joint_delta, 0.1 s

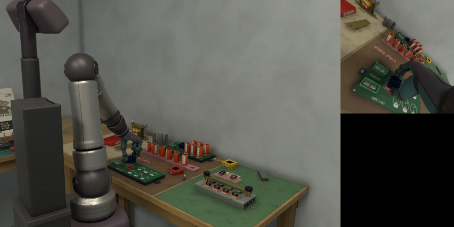R joints -85 11 -36 119 -39 30 73, 375 290 64, 0 -1 -100, 99 13 0, 29, tips 15 23 124, 24 67 126, 6 67 125, -10 43 56, -22 41 51. Torso joints 526. Base. Camera -333 -884 574, 60 77 -22, 79 -62 2

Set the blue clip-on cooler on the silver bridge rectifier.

R496510499509490477514485t501518496i499491498m500491497r500500500l501499501
